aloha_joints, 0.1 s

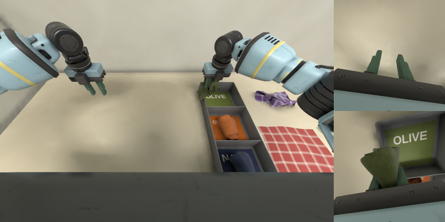R joints 104 29 -83 69 80 -87 36, 625 -216 932, 6 1 -100, 6 -100 0, 25. L joints 102 48 -74 94 83 -99 45, 532 286 984, 1 1 -100, 1 -100 -1, 36. Torso joints 445. Base. Head 0 54. Camera 165 -1 1349, 59 0 -81, 0 -100 0
[1.777, 0.835, -1.285, 1.645, 1.453, -1.729, 0.791, 0.33, 1.815, 0.507, -1.446, 1.197, 1.402, -1.526, 0.624, 0.23, 0.445, 0.000, 0.000, 0.000, 0.000, 0.941]

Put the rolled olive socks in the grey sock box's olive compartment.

[1.777, 0.834, -1.285, 1.642, 1.452, -1.729, 0.789, 0.33, 1.815, 0.505, -1.446, 1.192, 1.402, -1.526, 0.622, 0.22, 0.445, 0.000, -0.027, 0.000, 0.001, 0.940]
